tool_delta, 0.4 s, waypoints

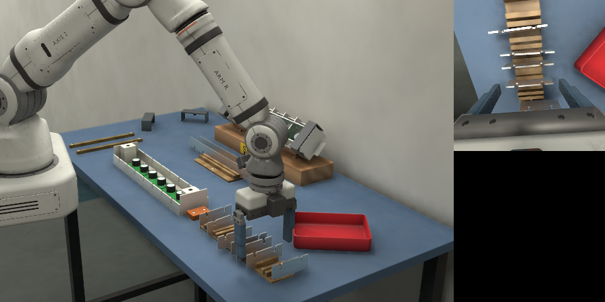R 77 617 1101, 1 100 0, 84 0 54, 103. Base. Camera 670, 0 36 93, 100 0 0

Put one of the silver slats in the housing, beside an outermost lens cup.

R501500519499501500500 B501500500
